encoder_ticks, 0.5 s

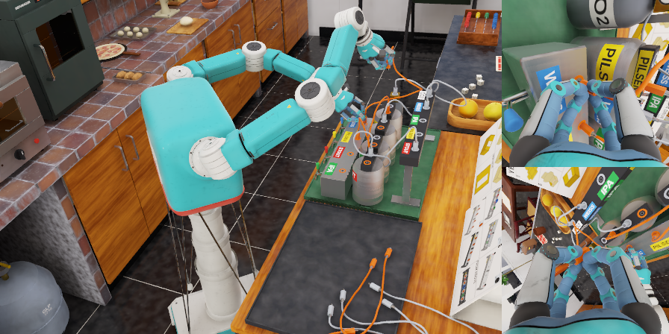R joints 109 34 -61 54 -108 89 88, 654 -129 396, 60 0 -80, -56 72 -42, 5, tips 0 -14 121, 5 0 116, 0 4 116, -13 0 122. L joints 89 33 -83 75 -109 38 74, 646 4 122, 57 -46 -69, 81 18 55, 1, tips 0 12 121, 6 0 118, 0 -3 118, -14 0 123. Torso joints 453. Base. Camera -156 -1440 1138, 19 78 -59, 94 -32 -11
3291,2429,1356,2661,819,3061,3050,5,0,-14,121,5,0,116,0,4,116,-13,0,122,3055,2419,1102,2899,805,2482,2892,1,0,12,121,6,0,118,0,-3,118,-14,0,123,453,0,0,2048

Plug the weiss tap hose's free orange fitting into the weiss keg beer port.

3291,2427,1356,2654,818,3059,3046,0,1,17,94,-25,0,84,0,-25,85,27,-4,82,3045,2411,1098,2890,801,2476,2890,0,1,-19,94,-28,0,80,0,29,81,30,1,74,453,0,0,2048
